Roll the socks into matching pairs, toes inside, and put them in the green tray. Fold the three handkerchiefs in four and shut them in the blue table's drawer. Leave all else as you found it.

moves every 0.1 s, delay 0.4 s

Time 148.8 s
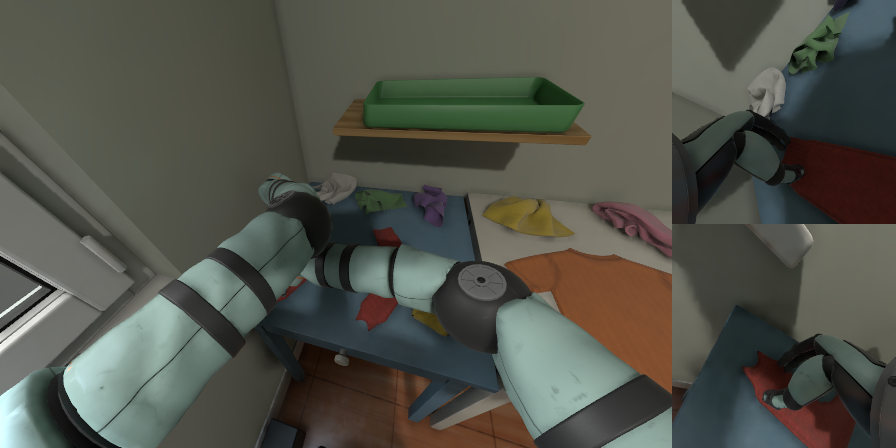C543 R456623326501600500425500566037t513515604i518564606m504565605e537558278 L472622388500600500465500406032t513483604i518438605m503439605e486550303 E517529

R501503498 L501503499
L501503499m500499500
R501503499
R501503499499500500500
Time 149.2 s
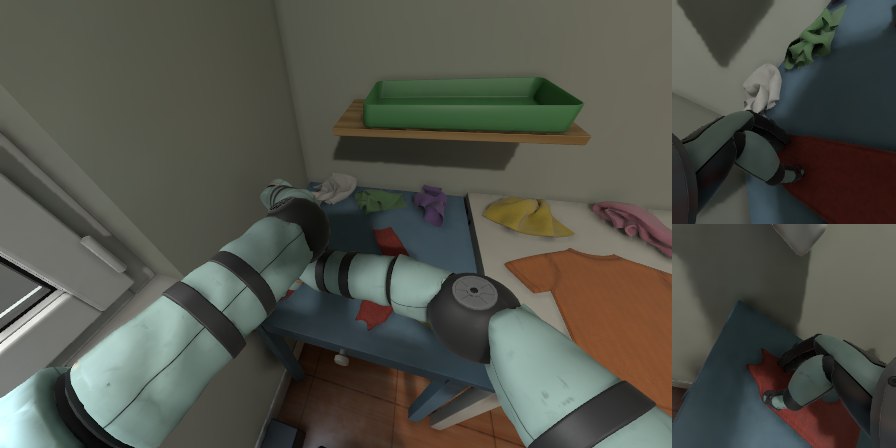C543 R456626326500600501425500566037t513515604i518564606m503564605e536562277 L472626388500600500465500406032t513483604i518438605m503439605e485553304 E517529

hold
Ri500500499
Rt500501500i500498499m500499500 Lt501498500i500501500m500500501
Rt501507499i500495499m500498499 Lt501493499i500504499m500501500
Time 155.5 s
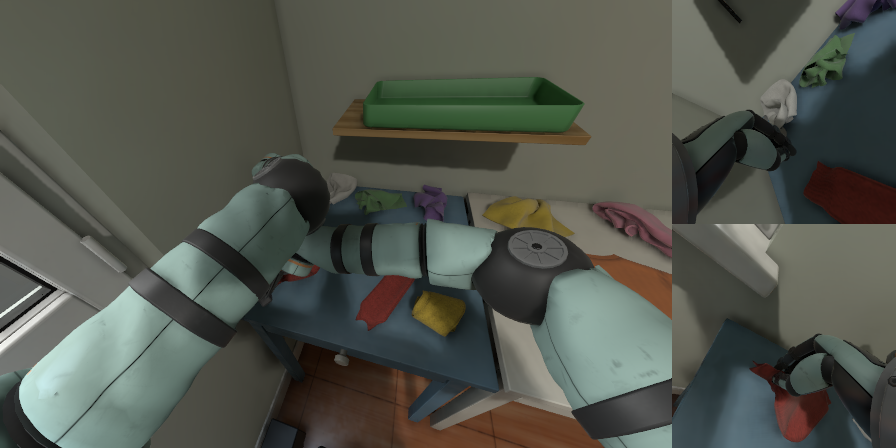C543 R461606324495600505426493566000t514538603i519548605m504545604e549546281 L472605387500600501465501406000t512455600i517460602m504457603e487534302 E517529

Li501496502
Li501498501
R501499499 Lt499509501i500502499m500501501
L501499498t499505502m500504501
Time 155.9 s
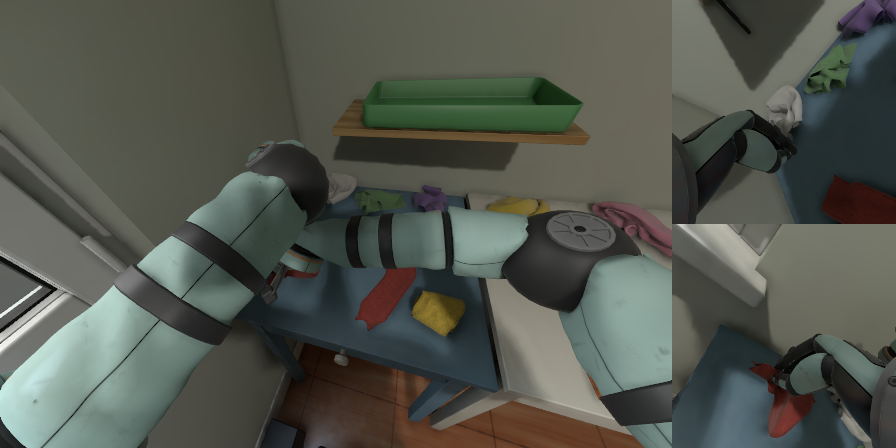C543 R462602324492599507426489566000t514538603i519548605m504545604e551544281 L473601387500600500465500406000t512458600i519457605m503457603e487533301 E517529

Lt500504501i499503499
L501499498t501502502m500503500
Lt501500501
Li499501500
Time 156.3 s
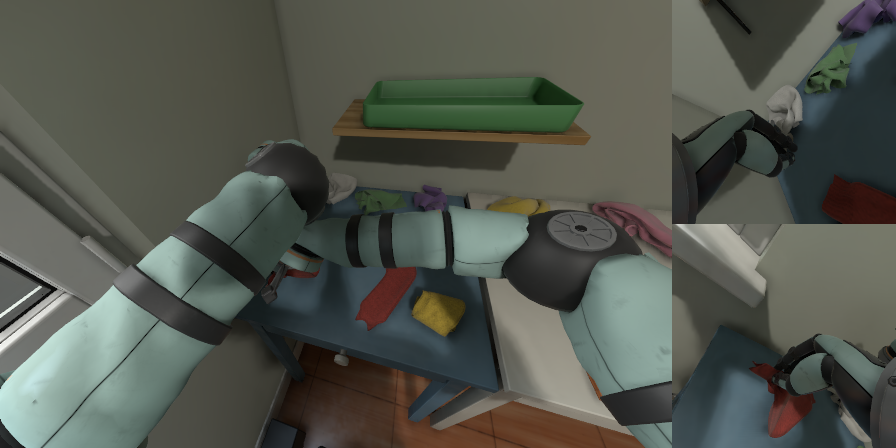C543 R462602324492599507426490566000t514538603i519548605m504545604e551544281 L473601387500600500465500406000t511465602i520455606m503454605e487533301 E517529

Lt501498500
Lt501497500 B500499499
Lt501497501i499501500 B499491495
Lm500500499 B497476487
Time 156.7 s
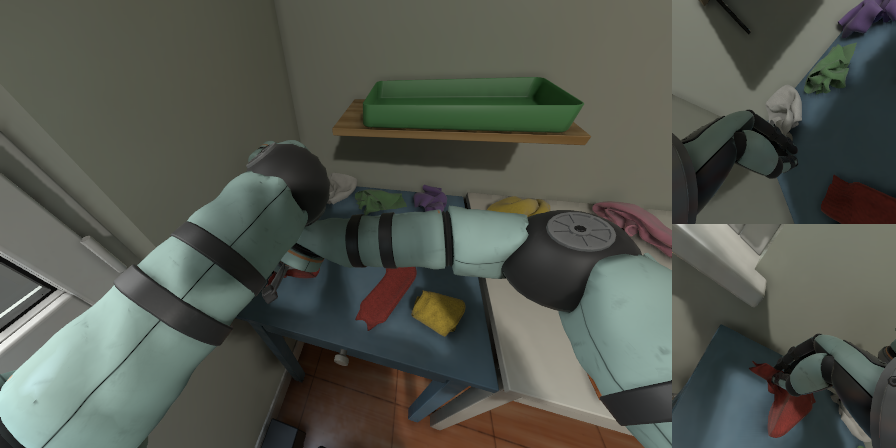C543 R462602324493599507426490566000t514538603i519548605m504545604e551544281 L473601387500600500465500406000t511469604i519457606m503458606e487533301 E517529

Lt501497501 B495462479
Lt501498499i500502499m500501499 B501512507
Lt501496499i500503499
L468512509t501497499
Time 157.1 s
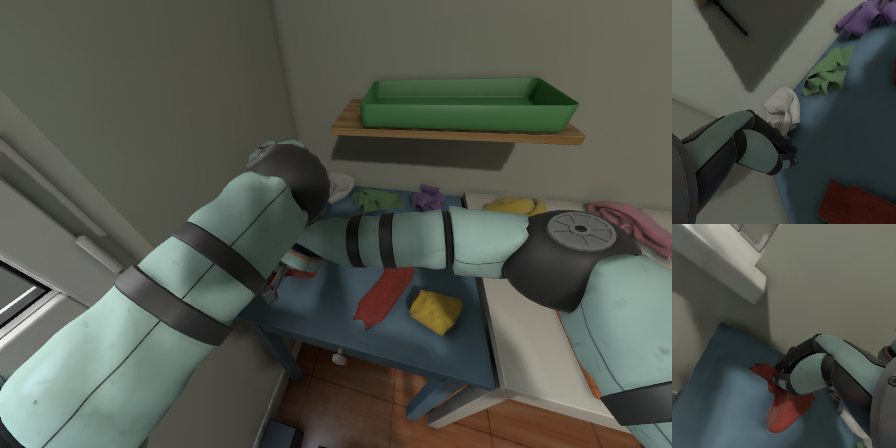C543 R464603323493600507426490566000t514538603i519548605m504545604e555544280 L474602386501600500465500406000t512467605i518458606m503458606e490533300 E517529

Lt501495498i500502499
Lt501496499
hold
Lt501496499
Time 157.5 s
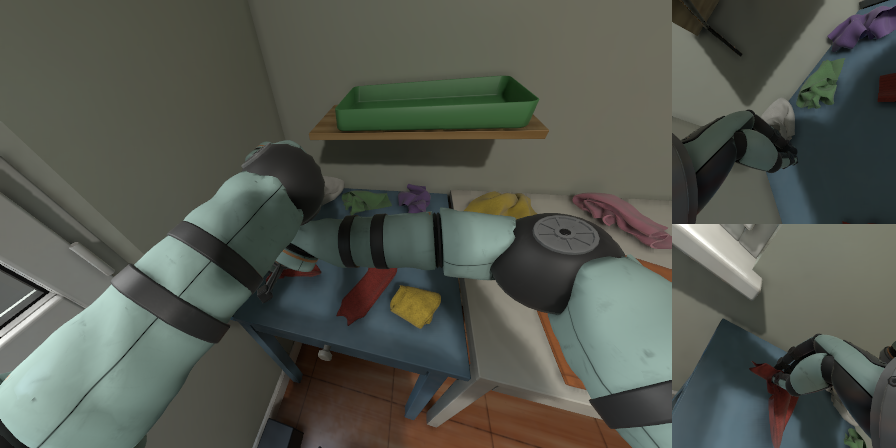C543 R458603325492599507426489566000t514538603i519548605m504545604e543545283 L468601388499600500465500406000t512467605i518459605m503459605e480533304 E517529

hold
hold
hold
Lt501496498i500499500
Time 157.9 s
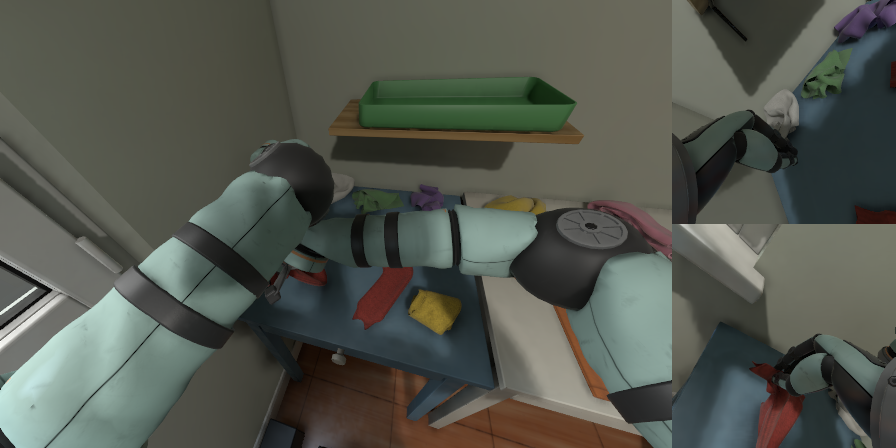C543 R463601324491599508426488566000t514538603i519548605m504545604e551544283 L473600387499600501465500407000t512467605i518460605m503459605e486532301 E517529

hold
hold
Li500501500
Li501500500
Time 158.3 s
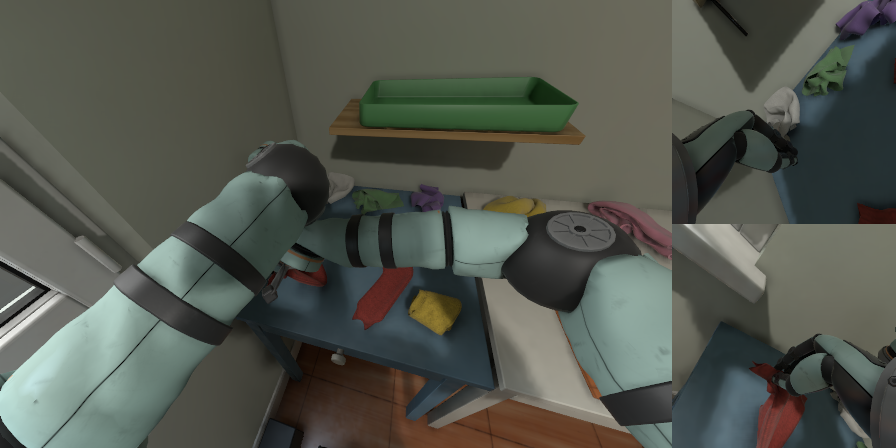C543 R463603323493599507426490566000t514538603i519548605m504545604e552544281 L473602387500600500465500406000t512467605i518460605m503459605e488533301 E517529

R500499499 B500499500
L498498499i500501500 B500498499
L496497499 B500497498
L493497499 B500495497
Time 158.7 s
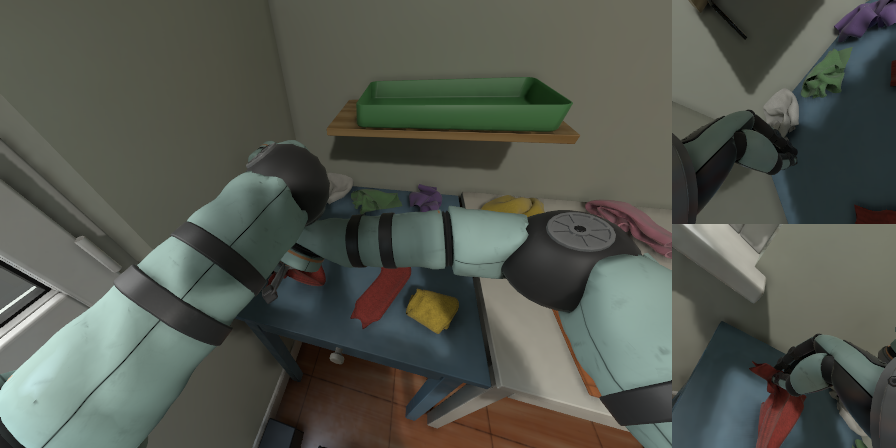C543 R462602324492599507426490566000t514538603i519548605m504545604e551544282 L473601387500600500465500406000t512467604i518460605m503459605e487533301 E517529

L490498500500499500500 B499494497
L488498501 B499492496
L485498501500499500500 B499491495
L484498502500498500500 B498490495
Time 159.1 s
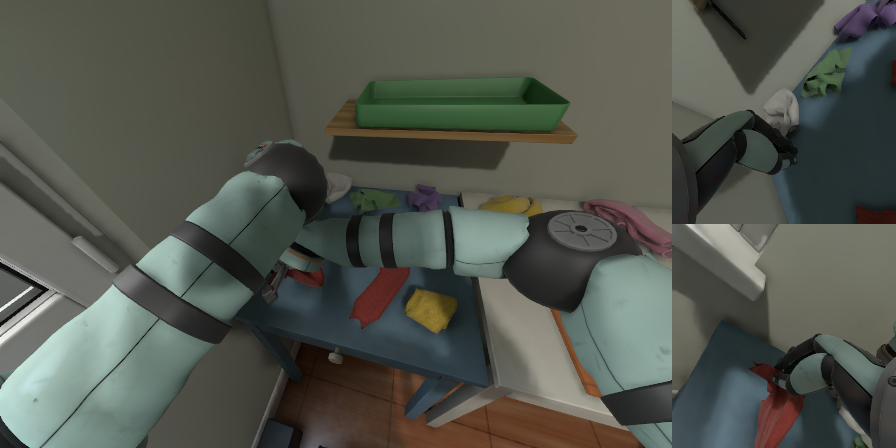C543 R463603324493599507426490566000t514538603i519548605m504545604e552544281 L471601387500600500465500406000t512466604i519459605m503459605e486533302 E517529

L482498502t501496500i499502499 B498488494
L480497501501499501500 B498487493
L479498502501499501500t501496499 B498486492
L478498503500498500500 B498486492
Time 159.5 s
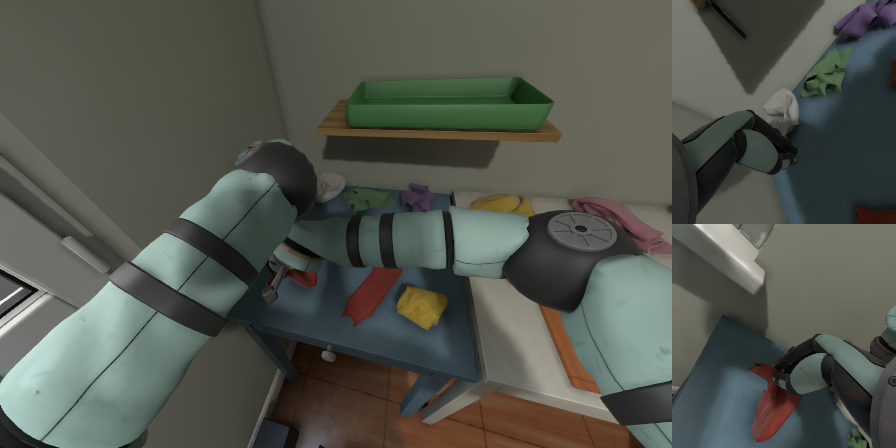C543 R463603324492599507426490566000t514538603i519548605m504545604e552544281 L464601389500600500467500406000t512466604i518459605m503459605e482533304 E517529

L476498503 B498485492
L475498502500498500500e481502508 B498484492
L475498501 B498484492
L475497502501498500500 B497484491
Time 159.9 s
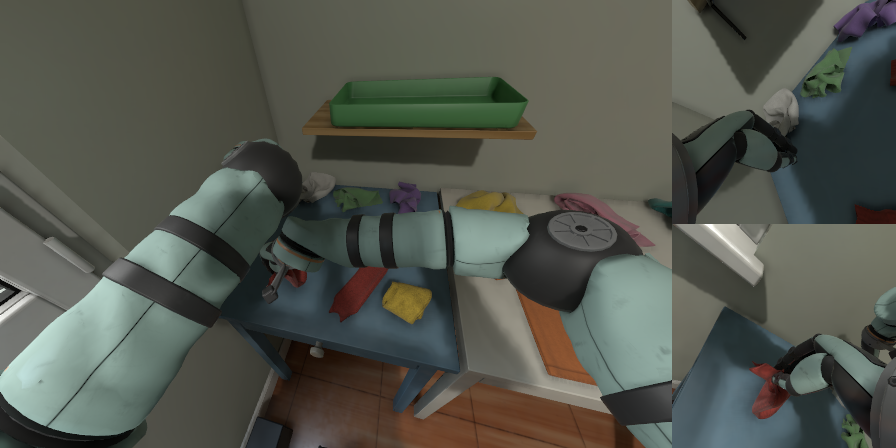C543 R463602324492599507426490566000t514538603i519548605m504545604e551544282 L456601390500600500468500405000t512465604i518458605m503459605e477534306 E517529

L475498502 B497484491
L475498501500498500500 B498484492
L475498501 B498485492
L477498502500498501500 B498485492
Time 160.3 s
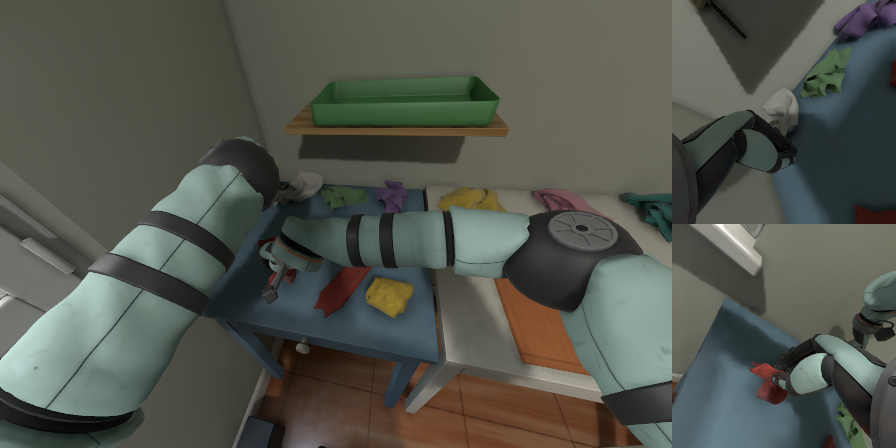C543 R463602323492599507426490566000t514538603i519548605m504545604e552544281 L443601392500600500471500404000t512465604i518458605m503459605e469534310 E517529

L478498501 B498485492
L479498500501499500500 B498486492
L480498500501499500500 B498488493
L482498500500498500500 B498489494
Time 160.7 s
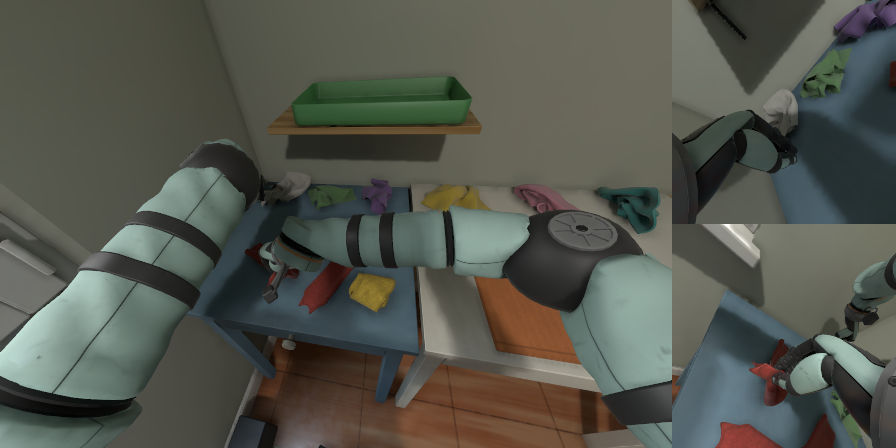C543 R463602324492599507426490566000t514538603i519548605m504545604e552544281 L432601393500600499474499403000t512465604i518458605m503459605e462536312 E517529

L484498500t501497499 B498490495
L486498499501499500500 B499491495
L488498499 B499492496
L492498499 B499494497
